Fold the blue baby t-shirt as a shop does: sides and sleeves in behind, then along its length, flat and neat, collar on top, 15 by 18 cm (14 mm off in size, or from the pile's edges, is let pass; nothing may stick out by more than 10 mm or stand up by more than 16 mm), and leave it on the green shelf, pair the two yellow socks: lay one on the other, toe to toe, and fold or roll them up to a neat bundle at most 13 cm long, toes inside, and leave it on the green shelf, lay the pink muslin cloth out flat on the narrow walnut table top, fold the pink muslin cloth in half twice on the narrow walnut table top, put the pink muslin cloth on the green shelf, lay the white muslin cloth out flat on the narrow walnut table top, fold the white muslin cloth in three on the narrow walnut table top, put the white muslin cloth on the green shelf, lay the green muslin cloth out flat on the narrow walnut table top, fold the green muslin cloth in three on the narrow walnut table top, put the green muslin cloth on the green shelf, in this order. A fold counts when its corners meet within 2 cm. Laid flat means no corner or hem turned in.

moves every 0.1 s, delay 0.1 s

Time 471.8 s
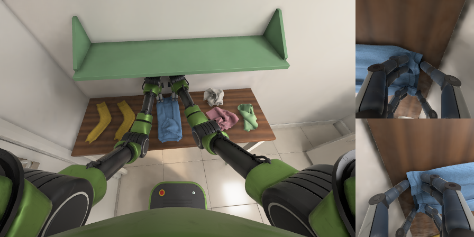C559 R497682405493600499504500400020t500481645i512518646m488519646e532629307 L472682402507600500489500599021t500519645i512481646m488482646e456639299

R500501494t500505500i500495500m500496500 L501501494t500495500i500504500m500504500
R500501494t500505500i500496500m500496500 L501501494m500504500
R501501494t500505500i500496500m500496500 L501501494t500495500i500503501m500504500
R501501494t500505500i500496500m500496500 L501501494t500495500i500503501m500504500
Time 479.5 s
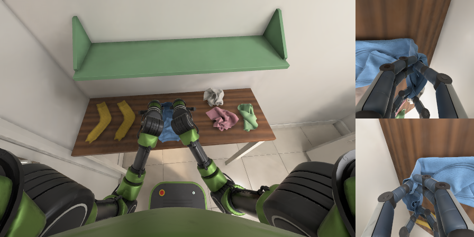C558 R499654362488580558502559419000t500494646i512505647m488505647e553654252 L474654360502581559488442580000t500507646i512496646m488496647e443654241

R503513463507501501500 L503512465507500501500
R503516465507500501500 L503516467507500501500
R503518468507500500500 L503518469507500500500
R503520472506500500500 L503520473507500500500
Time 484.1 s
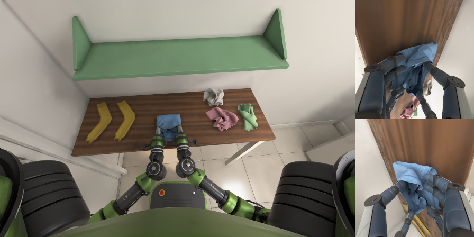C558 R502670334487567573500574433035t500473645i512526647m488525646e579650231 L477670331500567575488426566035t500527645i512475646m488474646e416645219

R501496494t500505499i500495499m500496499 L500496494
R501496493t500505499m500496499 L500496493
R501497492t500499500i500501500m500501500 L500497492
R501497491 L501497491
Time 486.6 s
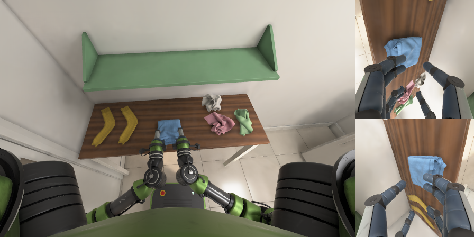C558 R503662326487567573500574433034t500474645i512525646m488525647e585646231 L478662323500567574488426566035t500526645i512475646m488474646e409640220

hold
hold
R500499501499500500500t500494500i500506500m500506500 L500499502499500500500t500506500i500495500m500495500
R500501503497500500500t500487500i500513500m500513500 L500500503497500500500t500513500i500488500m500488500
R500502506494500499500 L499502506494500500500t500512500
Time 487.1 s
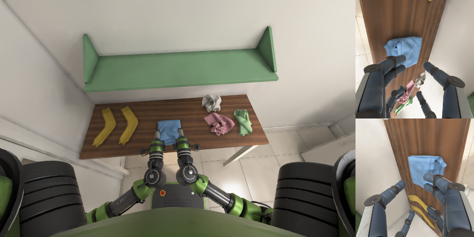C559 R501669319488568572499573431048t500466645i512532647m488532647e582653223 L476669316500568573488427568048t500534646i512468646m488468646e407647213

R499504508491500499500 L499505509491500499500
R499507512487500499500 L498507512487500499500
R498509515484499499500 L498509516484500499500
R498512518481499498500 L497511519481501498500
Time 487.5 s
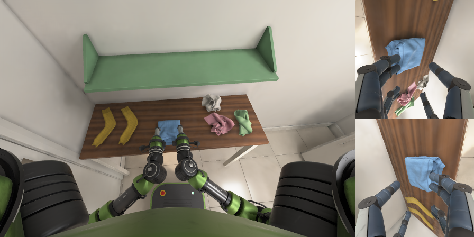C559 R501671322488576564500564423059t500461645i512537646m488537647e576654223 L475671319501576565488436576059t500539645i512463646m488463646e414649212

R498514520479499498500 L497514521479501498500
R498516521478499498500 L497516522478501498500
R497517522477499498500 L498517522478501498500
R497518522477499498500 L498518522477501498500
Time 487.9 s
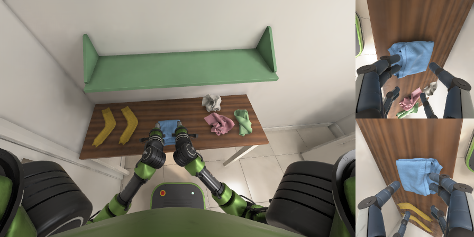C559 R500677328490589544502545411059t500461645i512538646m488538647e565657228 L474677326503589545487455589059t500539645i512463646m488463646e428654215

R497519522477499498500 L498519522477501498500
R497521523477499498500 L498521524477501498500
R498523523478499498500 L498523524478501498500
R498524522478499498500 L498524523478501498500
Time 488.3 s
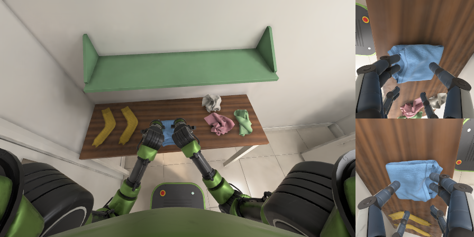C559 R499684335491598520504521402059t500461645i512538646m488538647e554658240 L473684332505598522487479597059t500539645i512463646m488463646e439657228

R499525518479499499500 L499525518479501498500
R499525512485499499500 L499525512484501499500
R500524506491499500500 L500524505
R500522501496500500500 L500522501
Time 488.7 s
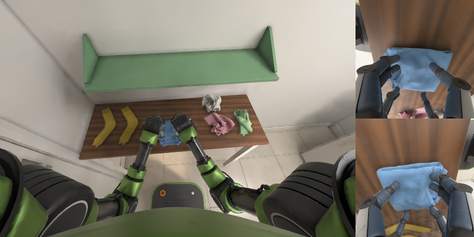C559 R502690344493600501505502400059t500461645i512538646m488538647e551655254 L476690342507600502488499599059t500539645i512463646m488463646e448656244

R500519499498500500500 L500519499499500500500
R500515498 L500515499499500500500
R500511499 L500511499
R500507500 L500506500
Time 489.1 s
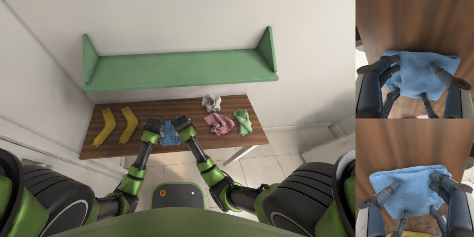C559 R499698339493600499505500400059t500461645i512538646m488538647e548657249 L473698337507600501488500599059t500539645i512463646m488463646e444658239

hold
hold
Rt500500501
hold
Li500499501
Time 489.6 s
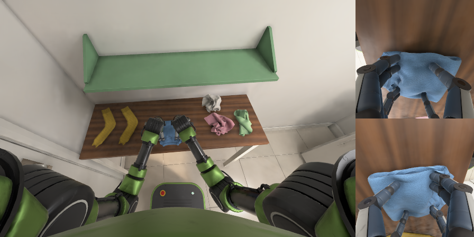C559 R499699339493600500505500400059t500461646i512538646m488538647e548657249 L473698337507600501488500599059t500539645i512462647m488463646e444658239

hold
R501500498 L501500498
R501500496 L501500497
R501501494 L501500494i500499500
R501501491i500500501 L501500492
R501500488 L501500488
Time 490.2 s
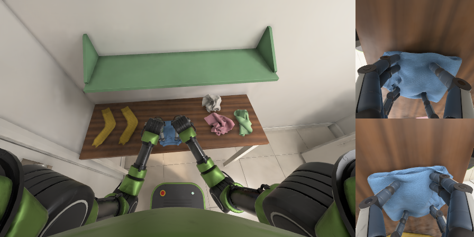C559 R499699338493600500505500400060t500461646i512538646m488538647e549658248 L473698336507600501488500599060t500539645i512462647m488463646e444658238

R501500485 L501500485
R502500482t500501499 L501500482
R502500480 L502500481
R502500479i500501500 L502500480
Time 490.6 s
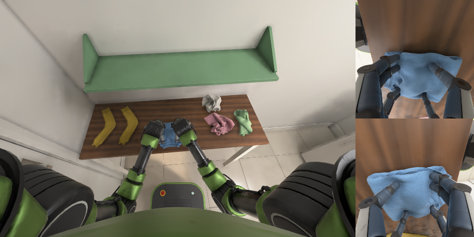C559 R499699333493600500505500400059t500461645i512537647m488538647e551658244 L473698331507600501488500599060t500539645i512462647m488463646e442658233

R502500478 L502500479
R502500478 L502500478
R502500478 L502500478
R502500478i500501499 L501500478
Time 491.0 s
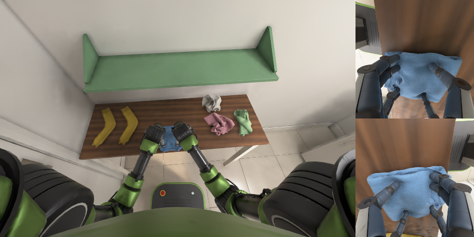C559 R500699327493600500505500400059t500461645i512537647m488538647e554658240 L474698324507600501488500599060t500539645i512462647m488463646e439658228

R502500479 L502500479
R502501480 L502500480
R502500481t500500501 L502500481t500499500
R502500483i500501500 L501500484i500500499
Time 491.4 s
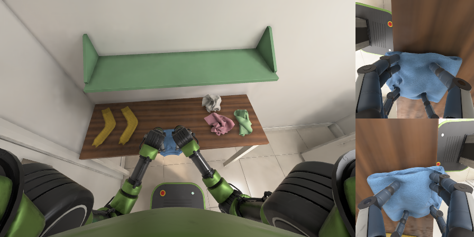C559 R500699321493600500505500400059t500461645i512538646m488538647e557658236 L475698318507600501488500599060t500539645i512462647m488463646e437657223

R501500486 L501500486
R501500489t500501500 L501500489t500499501
R501500492i500501501 L501500492
R500500495i500500501
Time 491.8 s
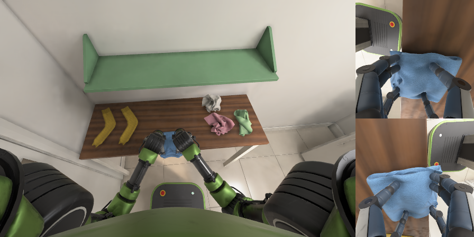C559 R501699317493600500505500400060t500461646i512538646m488538647e559658233 L475698315507600501488500599060t500539646i512462646m488463646e435656221

R500500497 L500500497i500500501
Rt500501500i500499500
Lt500498499
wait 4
Ri500501500m500501500 Lt500501500
R500497499t500491500i500509500m500509500 L501497499t500510500i500492500m500491501
R500494499501500500500t500480499i500518500m500518500 L501493499501500500500t500521500i500483500m500482501
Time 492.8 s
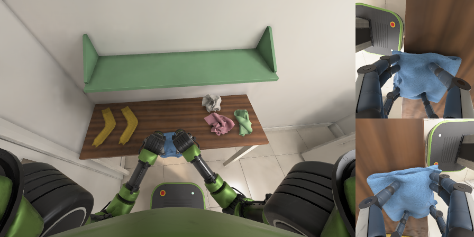C559 R501699316493600500505500400060t500461646i512538647m488538647e559658233 L475698314507600501488500599059t500538645i512462647m488463646e434656220

R500488499502500500500t500474498i500518500m500518500 L501487499502500500500t500526499i500481500m500481500
R500482499503500500500t500477498m500514500 L500482499503500500500t500523497
R500477498504500500500t500492499 L500478498505500500500t500508499
R500475496506500501500t500502501m500502500 L500476496506500500500t500498500
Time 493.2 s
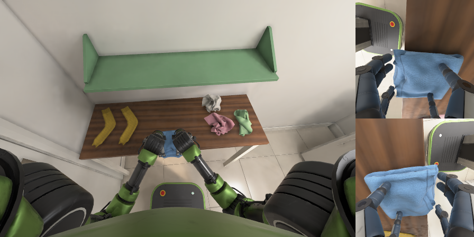C559 R501695316493600502505502400104t500435644i512556647m488556647e559658233 L475695314507600503488498599104t500564644i512444647m488444647e434656220

R500476493510501501500t500507501 L501475493510500501500t500494502
R501477489515501501500 L501477489514499501500t500495501
R501479483518501501500 L502479483519499502500
R502481478521501502500 L502482477521499502500
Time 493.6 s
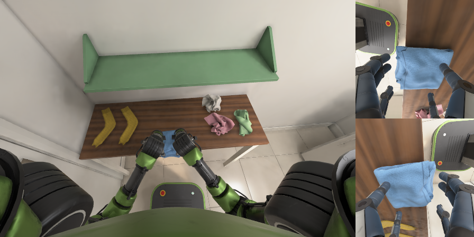C559 R501687314492599513504514401099t500441645i512557647m488557647e565657228 L475687312506599514488487598100t500560645i512442647m488443647e428654215

R502485473522501502500 L502485473522500502500
R503488470522500502500 L502488470522500502500
R503493469522500502500 L503492469522500501500
R503497469522500502500 L503497469522500501500
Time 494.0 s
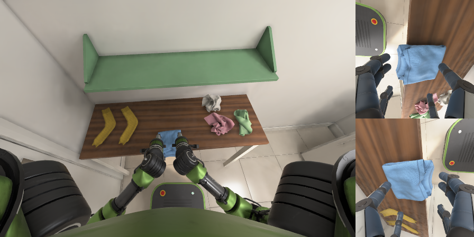C559 R502682306490592539502539408099t500441645i512557647m488557647e580654224 L476682303503592540488461591099t500559645i512442647m488443647e410647212

R503505468522500502500 L503505469522500501500
R503512467522501502500 L503511468522499501500
R503518468522501503500 L503517469523499501500
R502522472521500503500 L503521472522499501500
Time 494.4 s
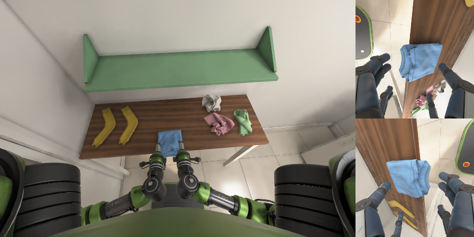C559 R502684297490581557501558418099t500441645i512557647m488557647e593650231 L476684295501582558488443581099t500559645i512442647m488443647e394643230

R502524478518500503500 L503524479519500501500
R501527484515500502500 L502527485515500501500
R501529489511500501500 L501529489511500501500
R500530492508500501500 L501531492508499501500
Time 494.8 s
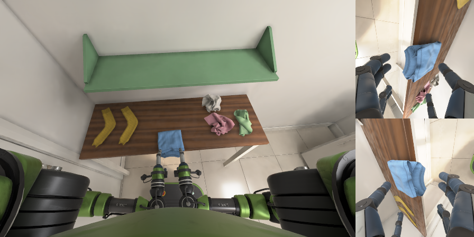C559 R503692290487568572499573432099t500441645i512557647m488557647e594650240 L477691288501568573488427567099t500559645i512442647m488443647e396645245

R500529495506500500500 L501529494506499501500
R500525497504500500500 L501526496504499501500
R500520498503500500500 L500520498503500500500
R500515499502500500500 L500514499502500500500
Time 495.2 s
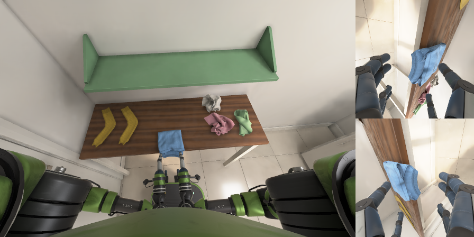C559 R503701289487562577499578437099t500441645i512557647m488557647e591651242 L477701287500562578489422562099t500559645i512442647m488443647e401648248

R500509499 L500508499
hold
hold
hold
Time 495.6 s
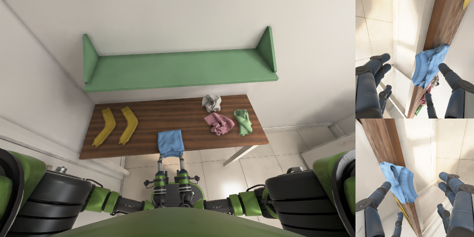C559 R503703289487561578499578438099t500441645i512557647m488557647e590651242 L477703287500561579488421561099t500559645i512442647m488443647e402648248

hold
R501500501 L500501501
R501501503501500500500 L500501503
R502502506 L500502506501500500500
R503502508502500500500 L500502508
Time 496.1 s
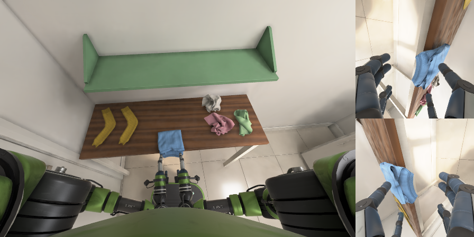C559 R503704290487561578499579438099t500441645i512557647m488557647e590651242 L477703288500561579488421561099t500559645i512442647m488443647e402648247

R503503512 L500503511502500500500
R504503515503500501500 L500504514503500500500
R503504518503500501500 L499504518
R503503520503500500500 L499503520503500501500
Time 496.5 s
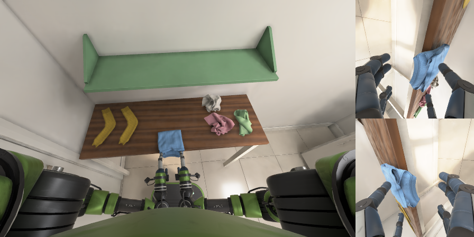C559 R504705294487559580498580440099t500441645i512557647m488557647e590651239 L477705292500559581488420559099t500559645i512442647m488443647e402648242

R502502522503500500500 L498501522503500501500
R501501523503500500500 L498501523503500500500
R500500525 L498500525503500500500
R498498525503500501500 L498499525503500500500
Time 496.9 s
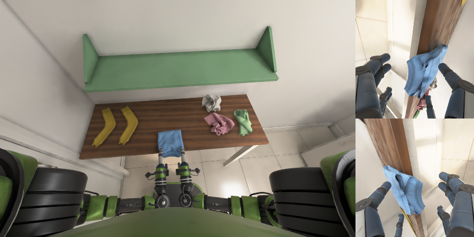C559 R504705302487557581498582442099t500441645i512557647m488557647e588652233 L477705300499557582489418556099t500559645i512442647m488443647e403649234

R498498525 L498498524
R498497522503500500500 L498497522503500500500
R498494518504500500500 L498494518504500500500
R499489514505500500500 L499489514505500500500
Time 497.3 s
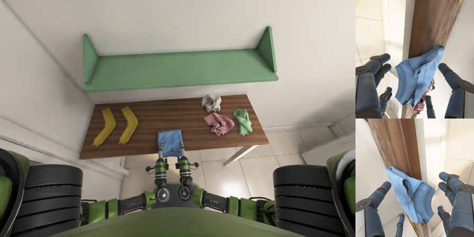C559 R504704309487554583498583445099t500441645i512557647m488557647e585653229 L476704307499554584489417554099t500559645i512442647m488443647e406649227

R499484509506501501500 L499484509506500500500
R500480505507501501500 L500480505507500500500
R500479502507501501500 L500479502507500501500
R500480500506500501500 L500480500506500501500
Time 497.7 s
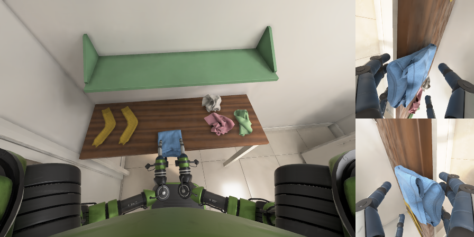C559 R504699312487549586497587451099t500441645i512557647m488557647e584653228 L476699309499549587489413548099t500559645i512442647m488443647e406649225

R501483499505500500500 L500482499505500501500
R501485498504500500500 L500485498504500500500
R501489498503500500500 L500489498503500500500
R500492498 L500492498
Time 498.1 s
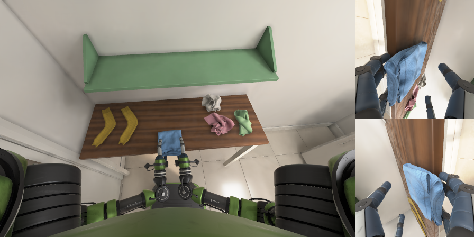C559 R504694312487545589497589455099t500441645i512557647m488557647e586652228 L476693309498545589489411544099t500559645i512442647m488443647e405649225

hold
hold
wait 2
Rt500496500i500505500m500504500 L500501499t500504500i500496499m500496500
R500502499 L500502499
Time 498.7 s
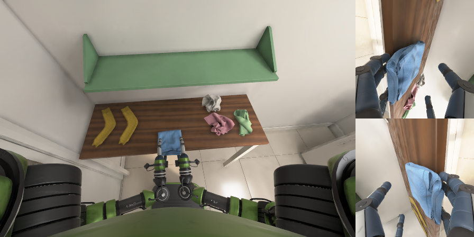C559 R504693311487544589497589455102t500440645i512559647m488559647e586652228 L476693309498544590490411544102t500560645i512441647m488441647e404648226

R500504499499500500500 L501504499499500500500i500497500
R500507499498500500500 L501507499498500500500t500501500
R500510499496500500500 L500510499496500500500
R500513499495500500500 L500512499495500500500
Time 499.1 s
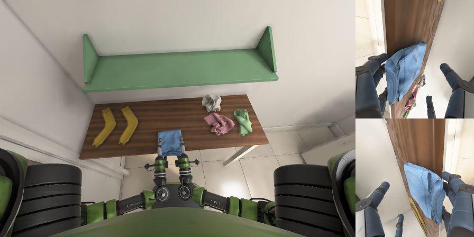C559 R504695311487545588497589454106t500438645i512561647m488561647e586652228 L476694309498546589490411545107t500562645i512439647m488439647e405649226

R500515500494500500500 L500515500495500499500
R500517500494500499500 L500517501494500499500
R500519502494500499500 L500519502494500499500
R500519503493500499500 L500519503493500500500
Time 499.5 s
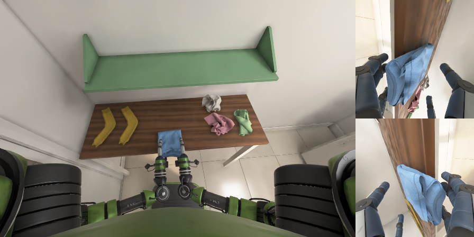C559 R504700311487551585497586448106t500438645i512561647m488561647e585653228 L476700309499551586489414551107t500562645i512439647m488439647e406649225

R500517504493499499500 L500517504493501500500
R500514505492499499500 L500513505492501499500
R500509508492499499500 L499509508492500499500
R499506511492500500500 L499506511491500499500
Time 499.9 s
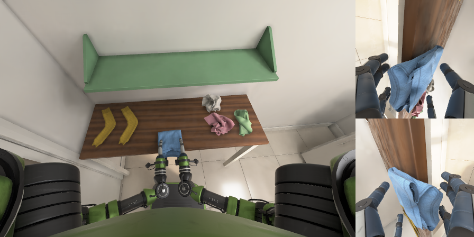C559 R503705313487559580499580440106t500438645i512561647m488561647e583653227 L476705311499559581489420558107t500562645i512439647m488439647e408649222

R499503514492500500500 L499503514492500500500
R499502516492500499500 L499502515492500500500
R499500516493500499500 L499500515494500500500
R499499514495500500500 L499500514495500499500
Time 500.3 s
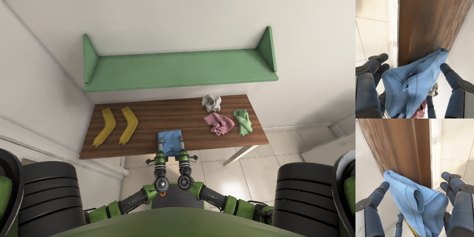C559 R503706318488565575499576434106t500438645i512561647m488561647e580654224 L475706315499565576488424564107t500562645i512439647m488439647e411650218

R499499511496500500500 L499500511496501499500
R499499508 L499499508
hold
L500499502499500500500
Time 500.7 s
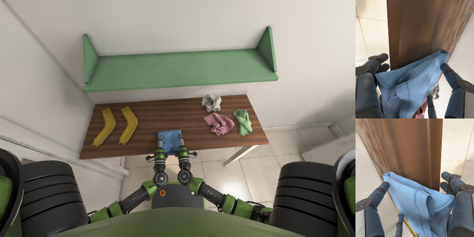C559 R503706321488568573499573432106t500438645i512561647m488561647e578654224 L475706318500568574488427567107t500562645i512439647m488439647e414650215

R500500500
hold
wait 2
R500499498 L500499498501500500500
R500498497501500500500 L500498497502500500500
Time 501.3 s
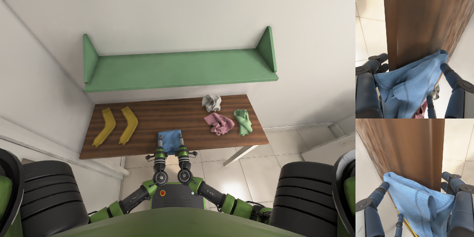C559 R503706321488568573499573432106t500438645i512561647m488561647e578654224 L475706318500568573488427568107t500562645i512439647m488439647e414650215

R501496494503500500500 L500497494504500500500
R501495492505500500500 L501495492505500500500
R502493490507500501500 L501493489507500501500
R501491488509500501500 L501490488509500501500
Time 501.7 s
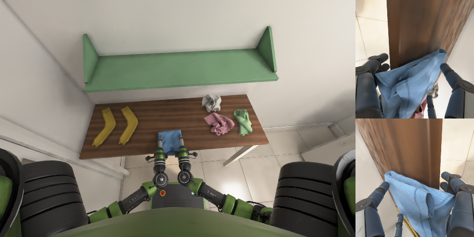C559 R503705319488565575499575434106t500438645i512561647m488561647e580654224 L475705317500565576488425565107t500562645i512439647m488439647e412650217

R501488486510500501500 L501488486510499501500
R501485485510500501500 L501486485510499501500
R501483486510500501500 L501484486510499500500
R502482488509501501500 L501482488509500500500
